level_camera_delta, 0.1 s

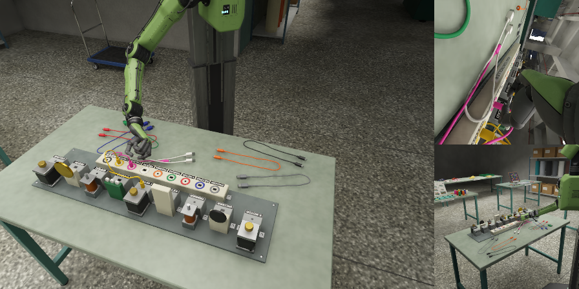R -334 724 750, -35 39 -85, 93 1 -37, 11, tips 18 29 107, 17 66 108, 6 43 74, -10 41 65. Base. Camera 796, -1 66 75, 100 1 0

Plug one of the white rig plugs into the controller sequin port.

R500500500500500500499t500499500i500501500m500500500r500499501 B500500500
